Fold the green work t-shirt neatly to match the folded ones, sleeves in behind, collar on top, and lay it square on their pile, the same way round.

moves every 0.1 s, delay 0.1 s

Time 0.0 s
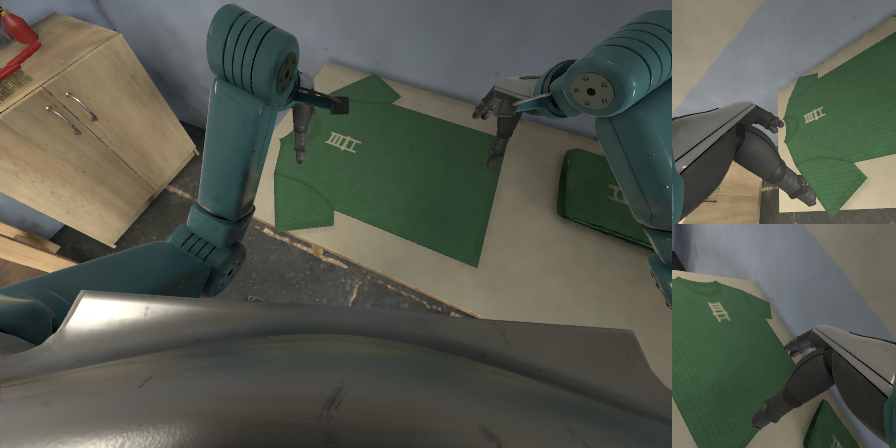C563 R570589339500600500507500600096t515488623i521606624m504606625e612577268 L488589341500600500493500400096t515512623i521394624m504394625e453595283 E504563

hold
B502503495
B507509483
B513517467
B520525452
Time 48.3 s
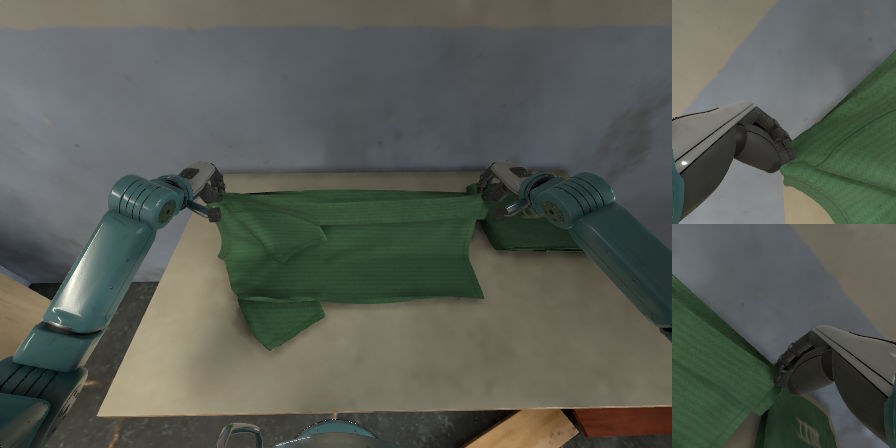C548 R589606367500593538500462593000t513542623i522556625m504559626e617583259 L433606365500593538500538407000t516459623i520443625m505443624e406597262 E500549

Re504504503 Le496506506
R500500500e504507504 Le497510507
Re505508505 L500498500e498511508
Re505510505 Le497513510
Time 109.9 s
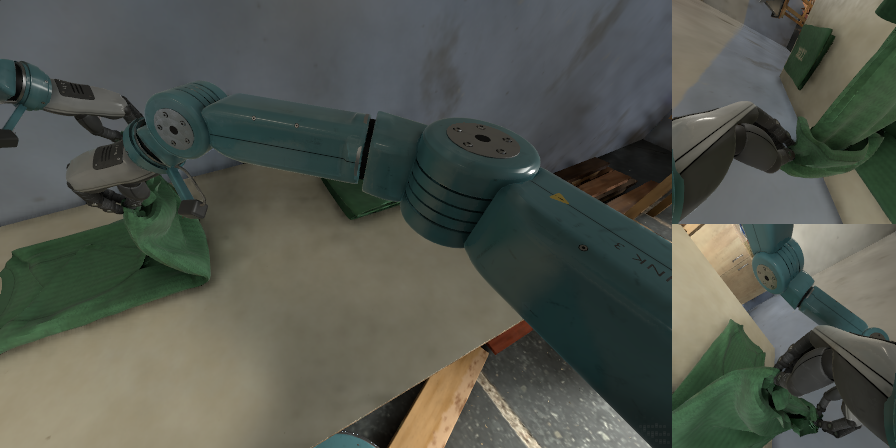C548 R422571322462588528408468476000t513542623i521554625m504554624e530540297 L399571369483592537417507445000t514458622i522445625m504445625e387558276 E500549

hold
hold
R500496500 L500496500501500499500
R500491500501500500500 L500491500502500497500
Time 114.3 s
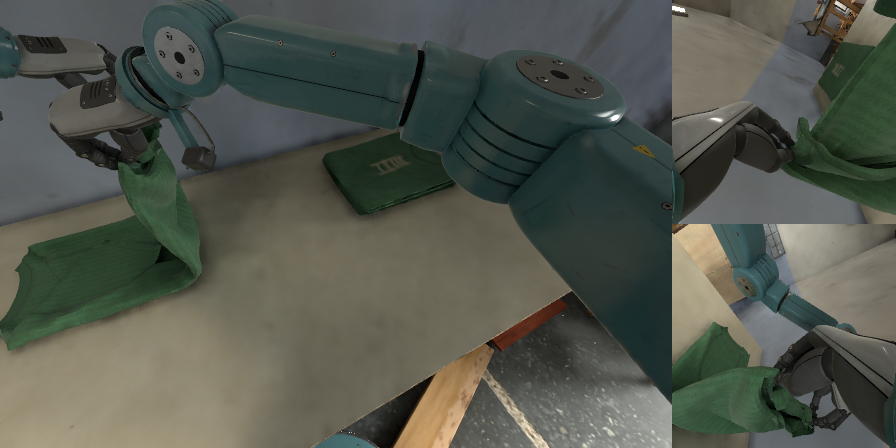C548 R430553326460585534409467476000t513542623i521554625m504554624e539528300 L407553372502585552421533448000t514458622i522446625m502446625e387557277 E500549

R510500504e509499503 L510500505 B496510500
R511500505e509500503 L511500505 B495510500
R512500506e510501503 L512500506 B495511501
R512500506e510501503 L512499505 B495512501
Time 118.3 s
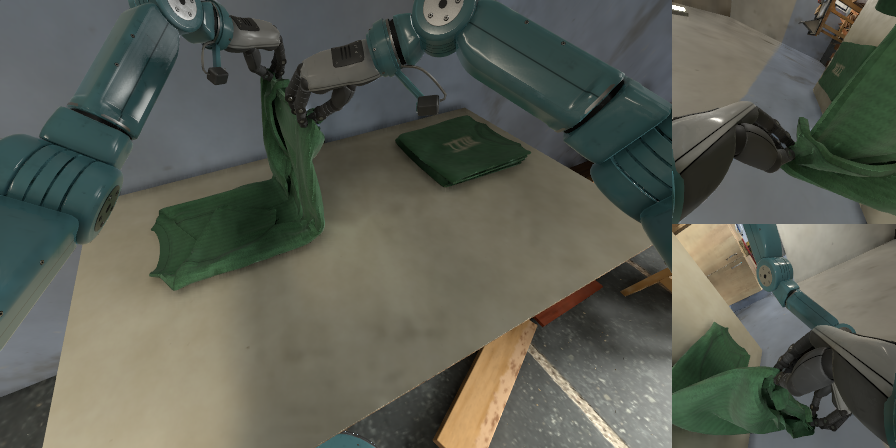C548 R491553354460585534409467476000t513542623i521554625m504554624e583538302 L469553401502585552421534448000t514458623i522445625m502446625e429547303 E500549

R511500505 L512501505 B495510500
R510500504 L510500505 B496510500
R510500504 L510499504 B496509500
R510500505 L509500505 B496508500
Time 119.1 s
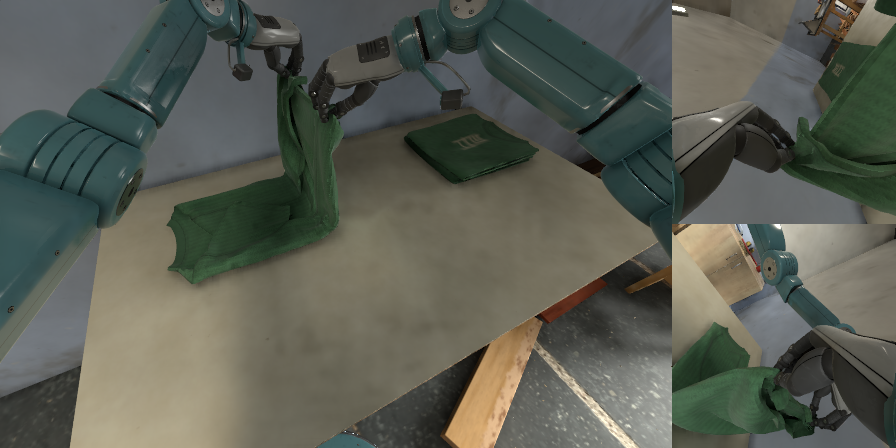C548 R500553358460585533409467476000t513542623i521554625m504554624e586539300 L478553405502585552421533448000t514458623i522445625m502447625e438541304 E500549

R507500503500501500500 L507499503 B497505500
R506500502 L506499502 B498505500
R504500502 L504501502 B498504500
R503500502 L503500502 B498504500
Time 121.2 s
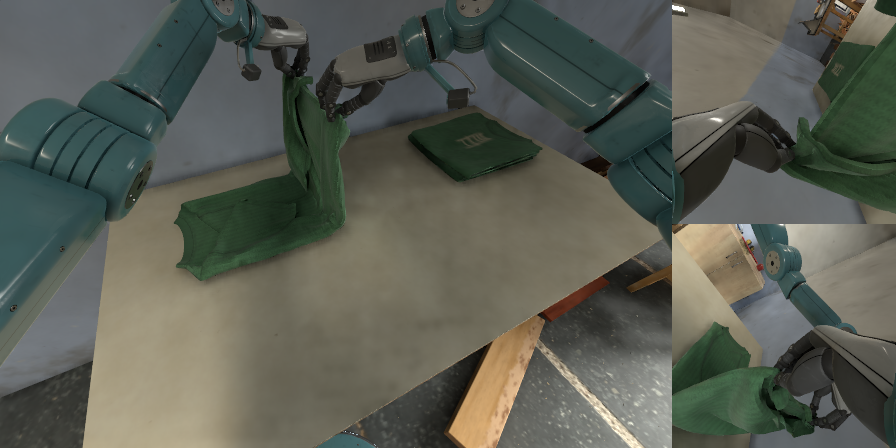C548 R501554358461586534408468476000t513542623i521554625m504554624e586539300 L478554405502585552421533448000t514458623i522445625m502447625e438541304 E500549

R484503493500500498500 L485503493499501499500
R483505492500499498500 L483505493
R482506492500499497500 L482505493
R481506492500500497500 L482507492499500500500
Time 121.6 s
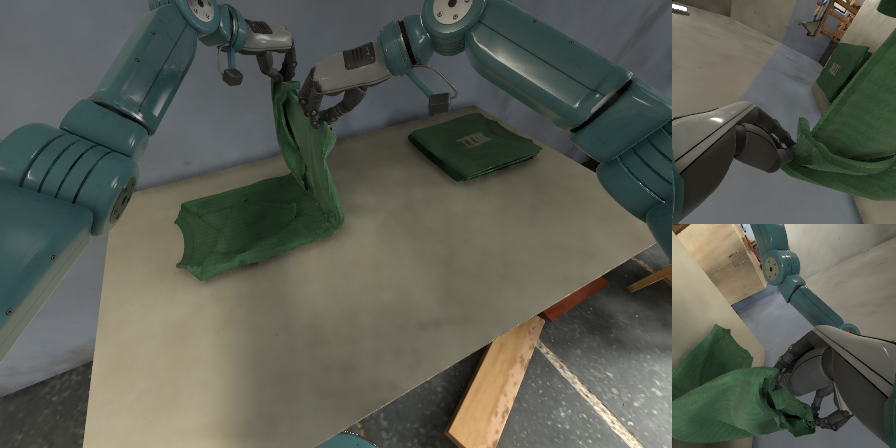C548 R495555356464587534407471476000t513542623i521554625m504554624e583538301 L472555403503586551421533448000t514458623i522445625m502447625e433545303 E500549

R481506492500500497500 L481507492498500500500
R480508491500500497500 L480508492
R480509491500500497500e489495502 L480509491499501499500
R479510491500499497500e488495502 L480510491499501499500
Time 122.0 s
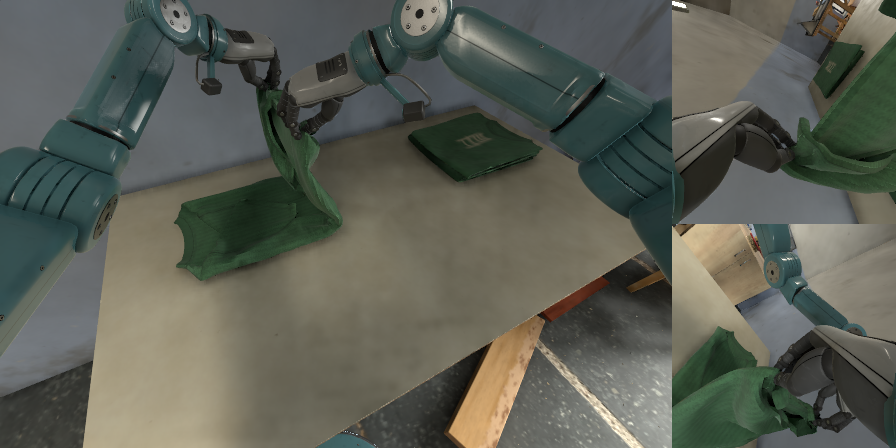C548 R486559352468589533406475476000t513542623i521554625m504554624e577537302 L463559399503587550421533448000t514458623i522445625m502447625e424552300 E500549

R479510491500499497500 L479511491498501499500
R479512491500500497500 L479512491
R480513491500500497500 L479512492499500500500
R479514490500500497500 L479515491498500500500
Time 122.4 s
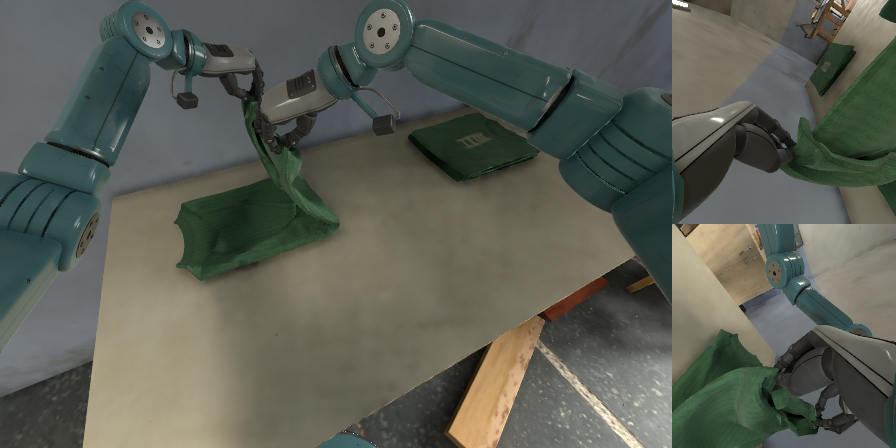C548 R477564348472590533405480475000t513542623i521554625m504554624e571536303 L455563395505588548421533448000t514458623i522445625m502447625e417557297 E500549

R479516490500500497500 L480517491498501499500
R480518491500500497500 L479519492498501499500
R480520492499500497500 L480520492
R480521492499500497500 L480521491498500500500
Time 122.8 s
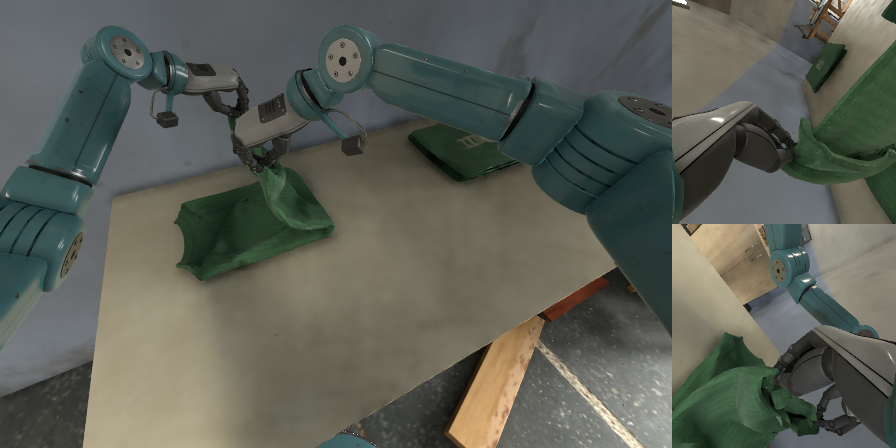C548 R468571344476591533404484475000t513542623i521554625m504554624e564538304 L446571391506589546421532448000t514458623i522446625m502447625e411562293 E500549

R480523491500499497500e482504500 L481522492498500499500
R481523491500500497500e483504499 L481522492
R482522492500500497500e482505499 L481522492499500499500
R482522492499500498500e482507498 L482522492498501500500
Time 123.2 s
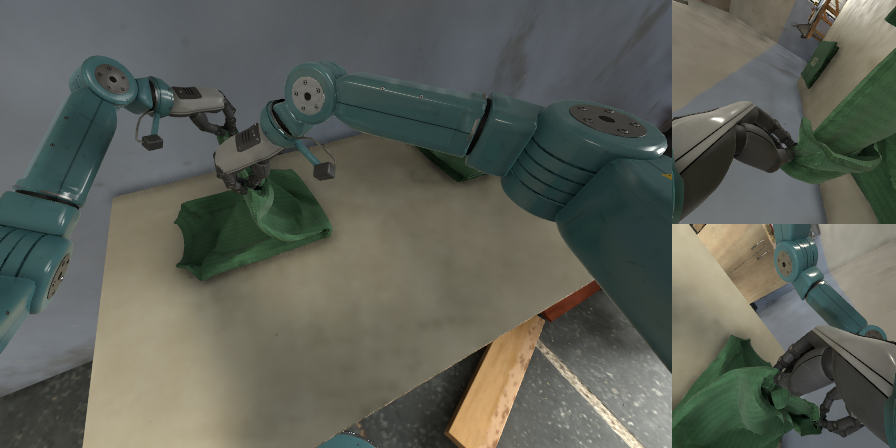C548 R460580340480593532404488475000t513542623i521554625m504554624e556540304 L438580387507589544421532447000t514458623i522446625m502447625e406568288 E500549

R482522493499500498500 L483523493
R483521492500500498500 L484522493499500500500
R484521492 L484522493
R485521493500500499500 L485521493499500500500
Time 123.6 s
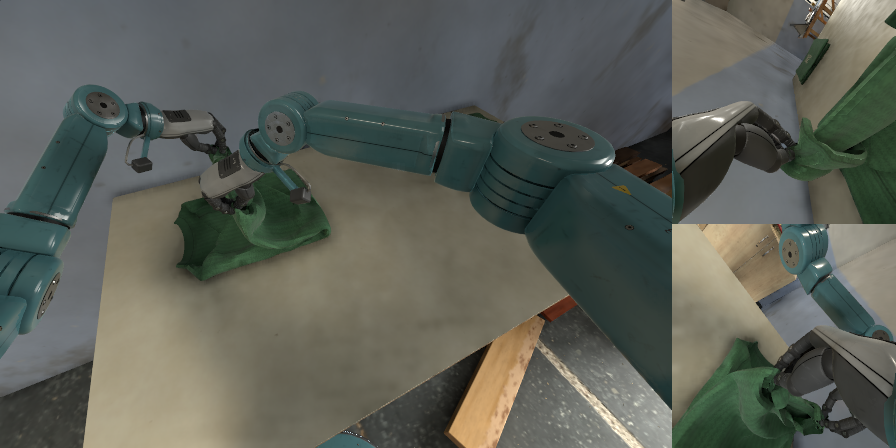C548 R453590337483593531404491475000t513542623i521554625m504554624e548544303 L431590384507590542421531447000t514458623i522446625m502447625e403572284 E500549

R486521494 L486521494
R486520494500500499500 L486520494
R487520494 L486520494
R488520494500500499500 L487520495499500499500
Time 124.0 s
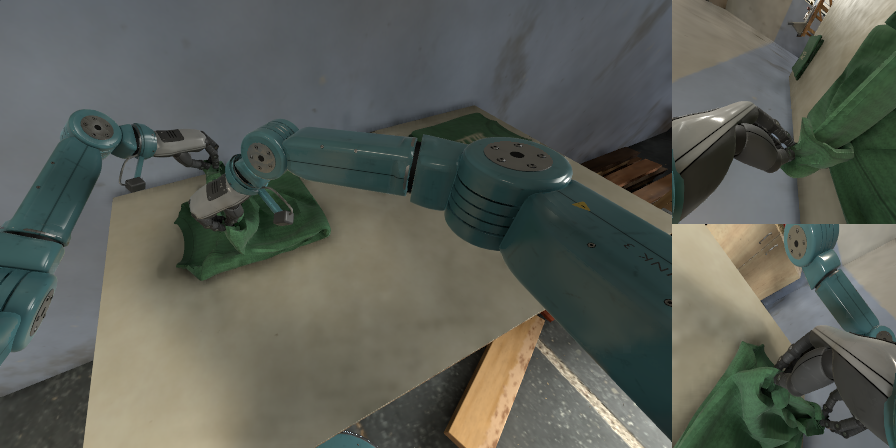C548 R447599334484594531403492475000t513542623i521554625m504554624e542548301 L425599381507591542421531447000t514458623i522446625m502447625e401575281 E500549

R489519495500500499500 L489519495
R490518496 L491518496
R491517496500500499500 L491517496
R492516496 L492516497
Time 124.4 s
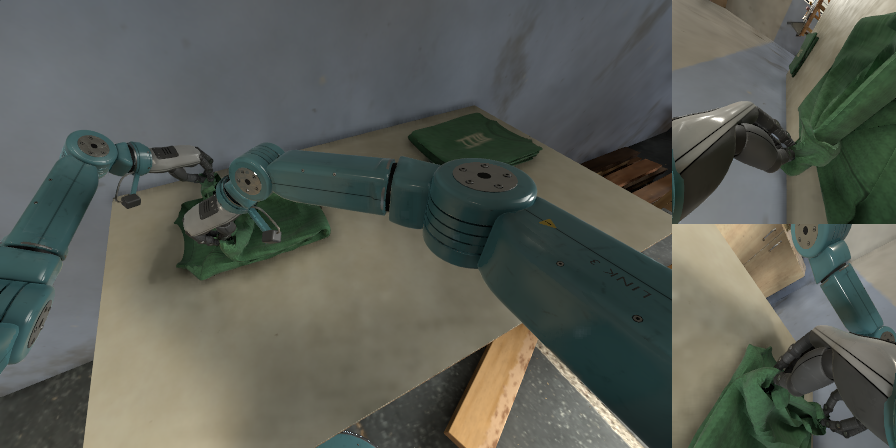C548 R442607332485594531403493475000t513542623i521554625m504554624e536553298 L420607379508591541421531447000t514458623i522446625m502447625e401577279 E500549

R493515497 L493516497
R494514498 L494515497
R494514497 L495513497
R495512497 L496511498
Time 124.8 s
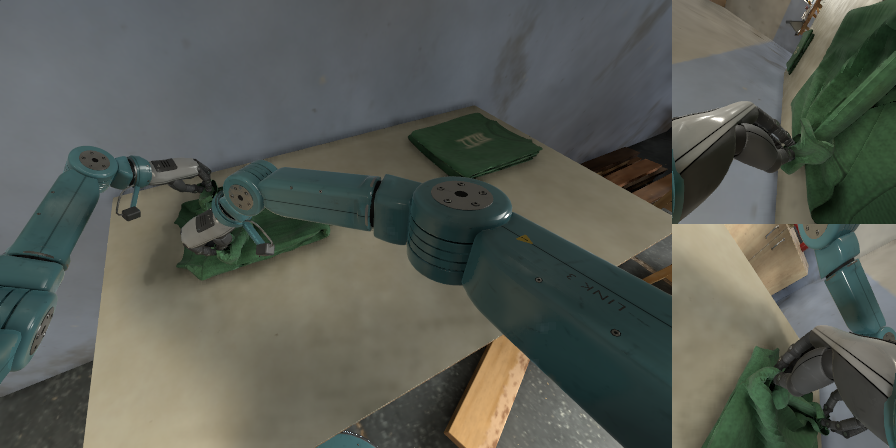C548 R440612331486594531403494475000t513542623i521554625m504554624e533556296 L417612378508591541421531447000t514458623i522446625m502447625e401578278 E500549

R497507499 L497507499
R499502500
hold
hold
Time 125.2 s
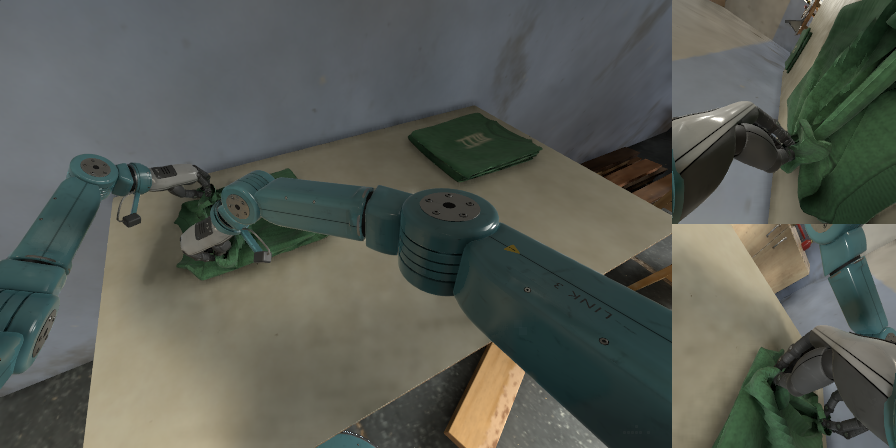C548 R438616331486594531403494475000t513542623i521554625m504554624e531558295 L416615378508591541421531447000t514458623i522446625m502447625e401579278 E500549

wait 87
R500500500500500501500 L500501500500500501500
R500500500500500502500t506524489i498483492m501492496 L500501499500500502500t504476489i498518492m502508496
R500501500500500502500t504508497i499495497m501499499 L499501499500500503500t503492497i499506497m502501498
R499501500500500502500t502496501i498503500m501503500 L499500500500500503500t502504501i501498500m502497500
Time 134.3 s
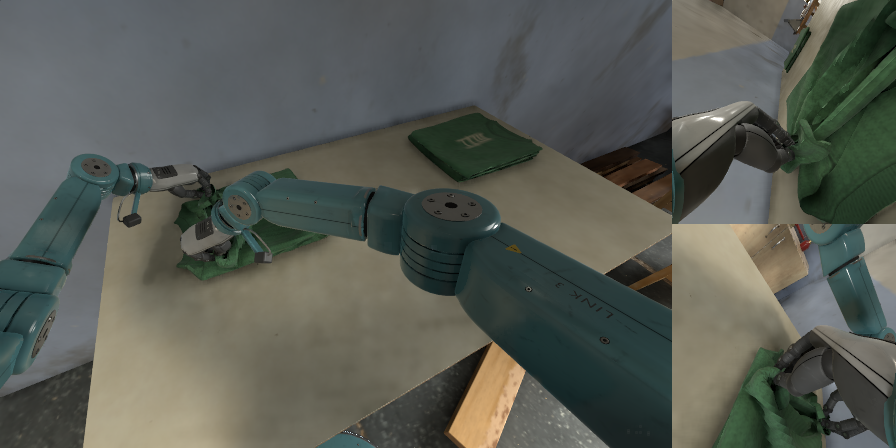C548 R438616331484594531403492475000t514542623i525552625m504554625e532558295 L416616378507591541421530447000t512459623i519445625m503446625e401579277 E500549

R499501500500500503500t501490502i497509501m500507501 L499500500499500503500t503509502i503494500m501493500
R500501500500500503500t502491502i498505501m500504501 L500500500499500503500t502508502i501496501m501496501
R500501500500500502500t501490501i499507500m500506500 L500500499500500503500t501509501i500493500m500494500
R500500500499500502500t501497500i499502500m500502500 L500500499500500503500t500503500i500497500m500498500
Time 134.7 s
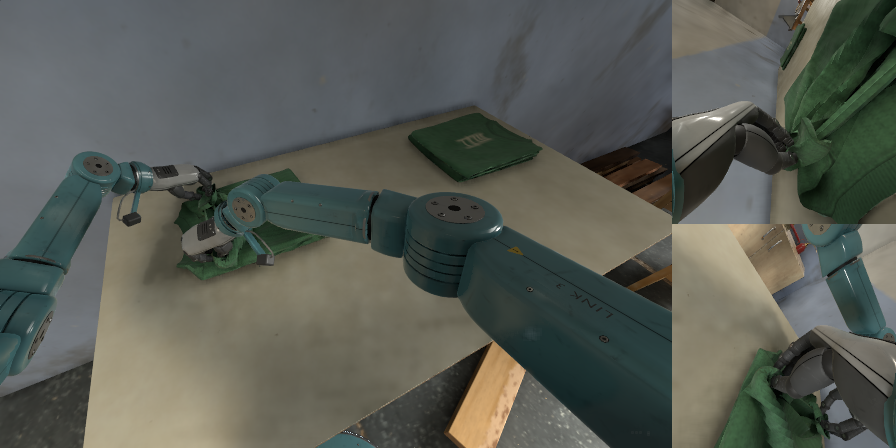C548 R438616331481593531404489475011t515534624i521560626m504560626e533560295 L416616377502592540419526447011t515466625i522440626m504440625e401579277 E500549

R499500500499500503500t500496500i500505500m500505500 L499501499499500503500t500504500i500495500m500495500
R500500500500500503500t500498500i500502500m500502500 L499500500499500503500t500501500i500498500m500498500
R500501500500500502500t500495500i500505500m500505500 L500500500500500503500t500504500i500496500m500495500
R499501499500500502500i500503500m500503500 L499500499500500503500
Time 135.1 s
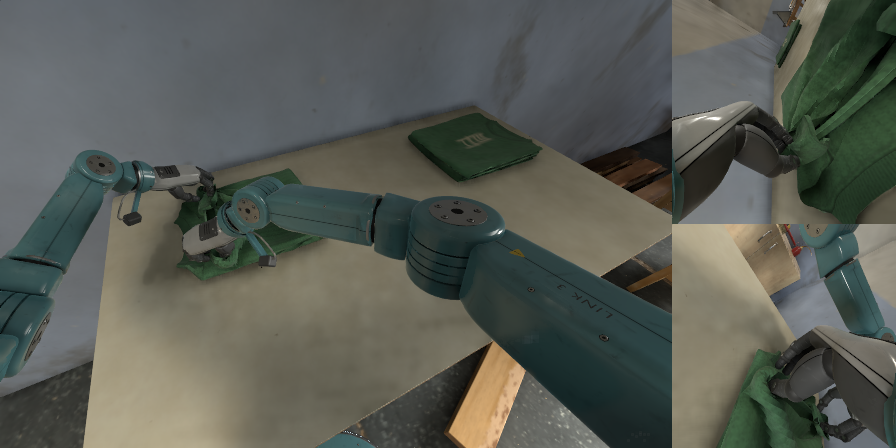C548 R438616331478593531404485475019t515530624i521564625m504564625e534561295 L415616377499592539418522446019t515470625i522436625m504436625e400579277 E500549

R494501497500500504500 L495502497500500503500t500503500
R489502495499500505500i500501500m500501500 L490502495500499503500
R485502493499500506500i500501500 L487501494499499503500t500501500
R484502492499500507500t500499500m500501500 L486501494499500504500t500501500i500499500
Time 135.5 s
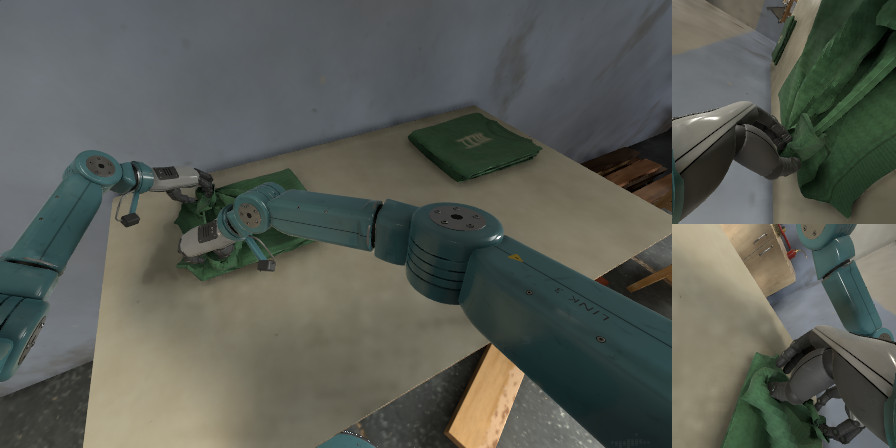C548 R434617329472591530405479475026t515526624i521567625m504567625e533564293 L412616376494592540418518446025t515473624i522433625m504433625e398579275 E500549

R486501493499501508500 L486501494500500505500
R489500495499501508500t500498500i500501500m500502500 L487501494500500505500t500501500m500499500
R492495496499500507500m500501500 L488501494500500505500e490496494
R495489498500500504500t500498500i500502500m500502500 L489500495499500505500t500501500i500499500m500499500
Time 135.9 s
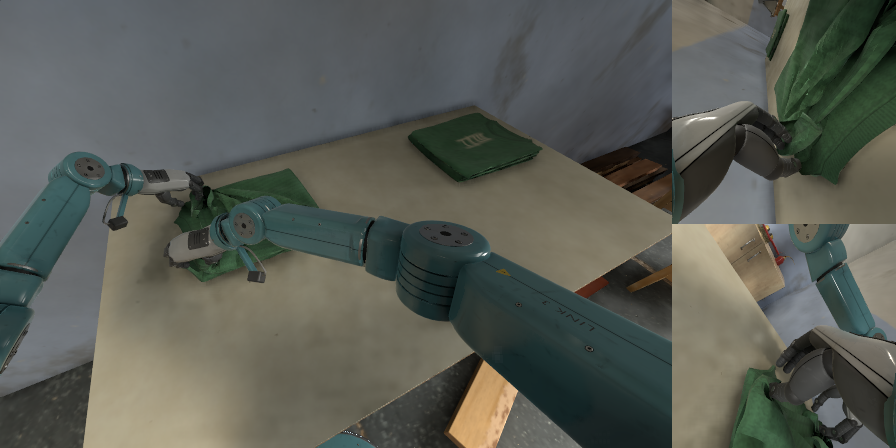C548 R428617326463588529408469477028t515525624i521568625m504569625e532568291 L406617373488591539417512446027t515474624i522432625m504432625e395578273 E500549

R497479499500500502500i500502500 L492497496500500504500
R498471499500501500500t500498500i500502500m500502500 L495493496500500503500t500502500i500498500m500498500
R501471500499502499500 L497486495
R503475500499503497500t500498500i500502500m500502500 L498479495t500502500m500498500
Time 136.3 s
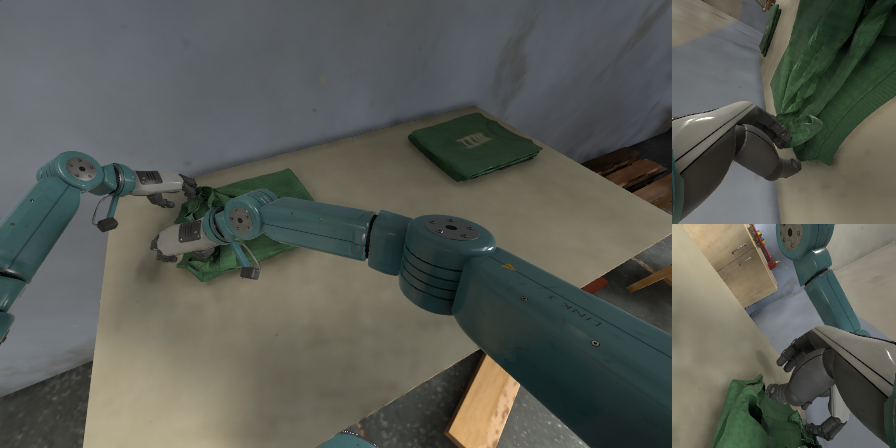C548 R427607326461587529409466477032t515523624i521570625m504571625e534562295 L403615371483591539416507446030t515475624i522430625m504431625e392576271 E500549

R507477500500504496500m500501500 L498477495
R510478501500504496500t501498500m500501500 L497477494t500502500i499498500m500498500
R514479502499504496500i500501500m500501500e514476510 L497478494499500499500m500499500
R517479502499504496500i500501500e516476510 L497480494t500502500i500498500m500498500
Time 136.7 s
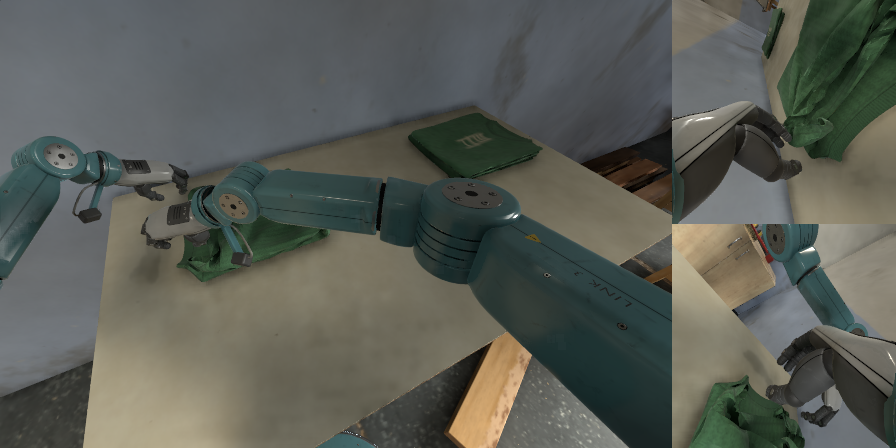C548 R430598326466589530406471482035t515522624i521572625m504572625e537555298 L402606369482591539416507446033t515477624i521429625m504429625e389574270 E500549

R521480503499504496500t500499500i500501500m500501500e519479509 L496481493499500499500m500499500
R524482503499504496500t500498500i500502500m500502500e523482507 L496482492498500500500t500502500i500498500m500498500
R526483503499504497500i500501500e524484507 L495482492
R528485503499504497500i500501500e525485506 L496483493499500499500t501502500m500498500
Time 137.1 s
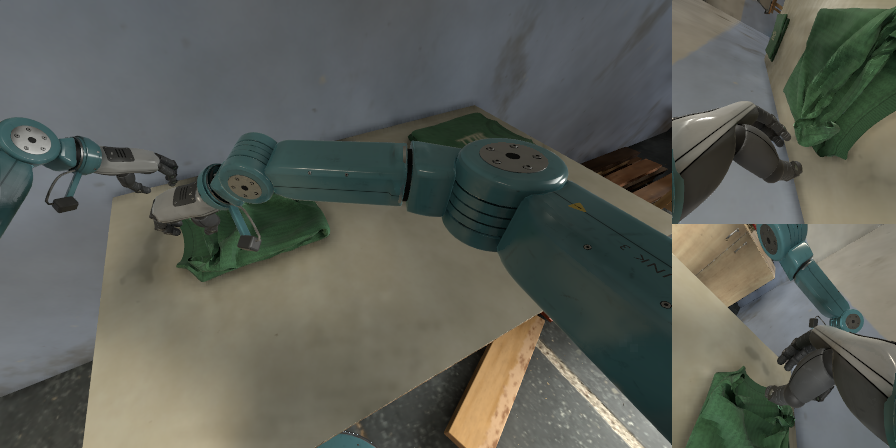C548 R440589327474591531403476489039t515520624i521574625m504574626e547544302 L400597366483591537416506445037t515479624i521427625m504427625e386570268 E500549

R530488504499503496500i500501500e527487504 L495484493499500499500i500499500m500499500
R531489504499503497500t500499500m500501500e527488503 L495484492t500502500i500499500m500499500
R532491504499503497500i500501500 L495486492499500500500i500499500
R531493504499503497500t500499500i500501500m500501500 L496487493t500502500i500499500m500499500
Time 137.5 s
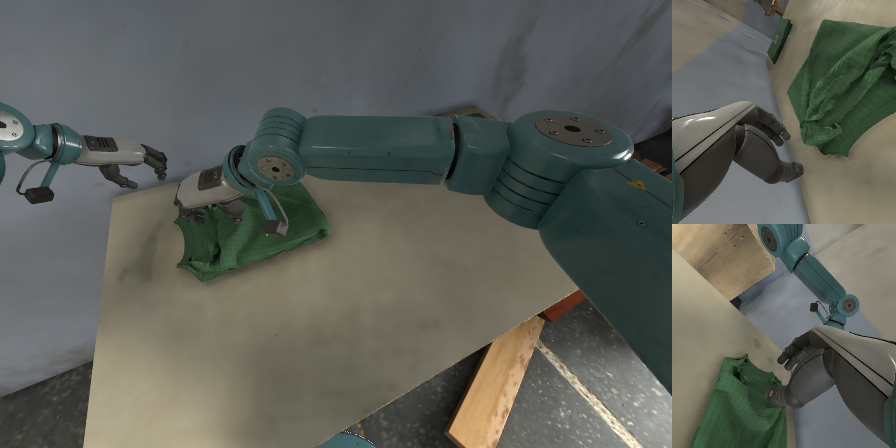C548 R453584329479593531402480494041t515519624i521575625m504575626e559540304 L398590362484592536417507445040t515481624i521425625m504425625e383567267 E500549

R529495505499503497500t500499500 L496488494499500499500t500501500i500499500
R528496504500502497500t500499500i500501500m500501500 L496489494t500501500i500499500m500499500
R526497504500502497500 L496491494i500499500m500499500
R523497503499502498500 L497492495
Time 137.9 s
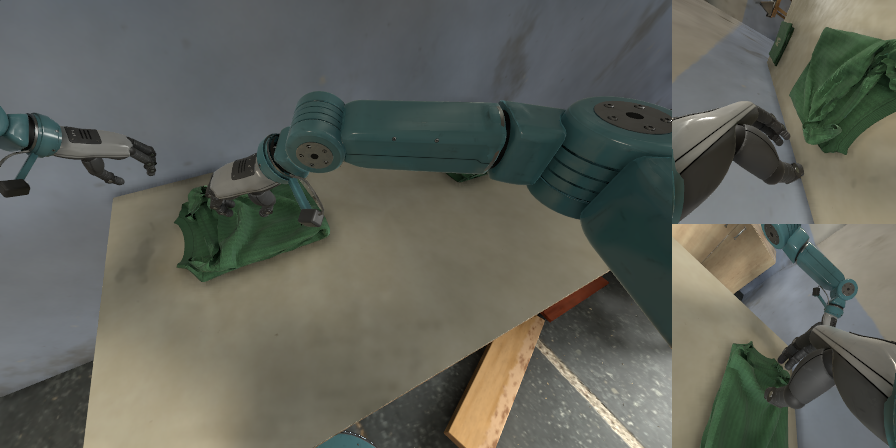C548 R466582331484594532401484498043t515518624i521576626m504576626e569537304 L397585360485592535417507445043t515482624i521424626m504424625e381565266 E500549

R514499502 L498495497499500500500
R505500501 L499498499
hold
hold
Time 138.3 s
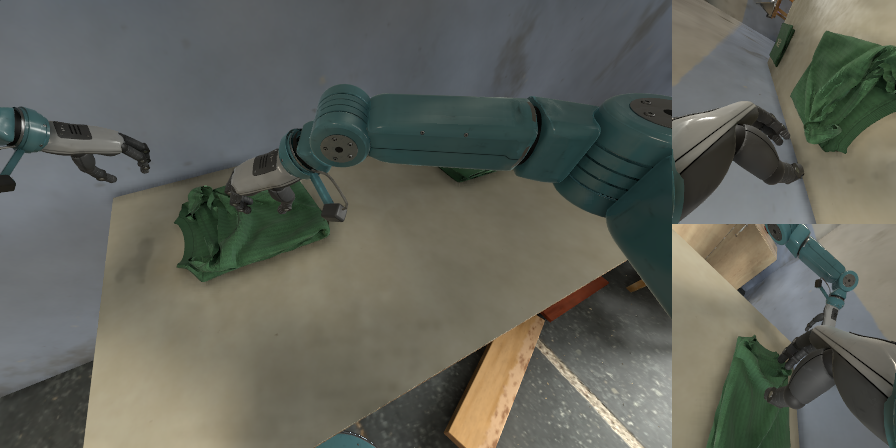C548 R471582331486594531401485499043t515518624i521576626m504576626e572537303 L396584358485593534417506445043t515482624i521424626m504424625e381565265 E500549

hold
B501497500
B506487500
B512473500
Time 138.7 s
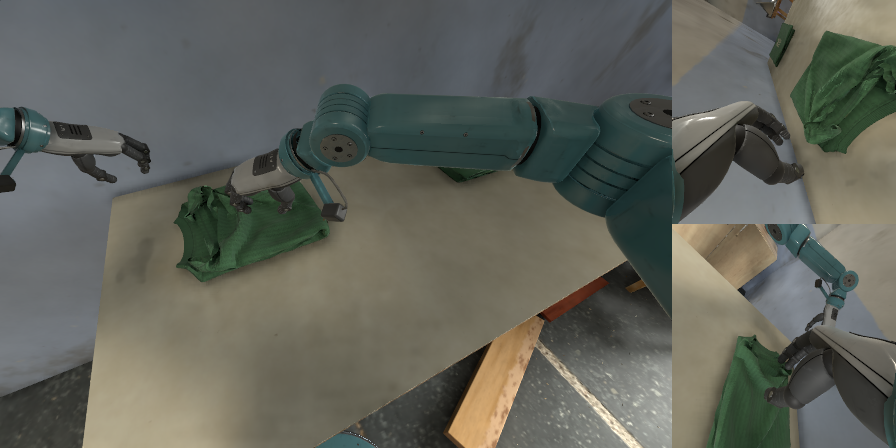C548 R471582332486594531401486499043t515518624i521576626m504576626e572537303 L396584359485593534417506445043t515482624i521424626m504424625e381565265 E500549

B518461500
B521452500
B523449500
B522450500
